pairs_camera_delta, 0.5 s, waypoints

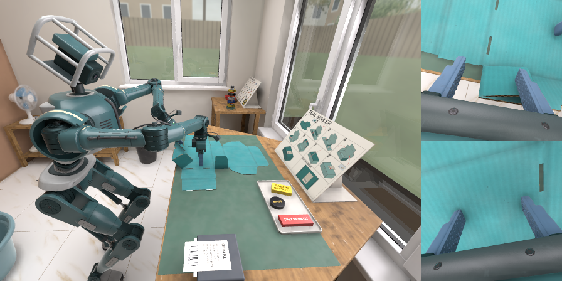R -53 98 1000, -3 90 44, 9 44 -89, 79. L -173 -9 1115, 53 73 42, 8 45 -89, 70. Base. Camera 1329, 3 -90 -44

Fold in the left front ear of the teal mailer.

R: position x=+0 y=+13 z=+7 rotation rx=-0.6 ry=-0.2 rz=+0.3 grip=+1 | L: position x=+30 y=-40 z=+48 rotation rx=+0.0 ry=-0.3 rz=+0.5 | base forward=+0 left=+0 turn_left=+0.0
